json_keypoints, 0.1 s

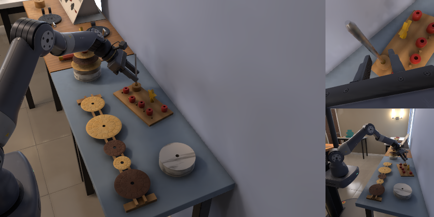R 644 348 963, 64 -31 -71, -44 -90 0, 40. Base. Camera 239 -704 1745, 35 68 -65, 90 -43 3
{"arm": {"points": [567.4, 385.0, 1047.6, 657.0, 374.5, 963.1, 630.7, 321.1, 962.8]}, "base": [0.0, 0.0, 0.000]}

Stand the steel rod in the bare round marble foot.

{"arm": {"points": [572.3, 382.9, 1047.1, 662.0, 372.5, 962.7, 635.8, 319.0, 962.3]}, "base": [0.0, 0.2, 0.000]}
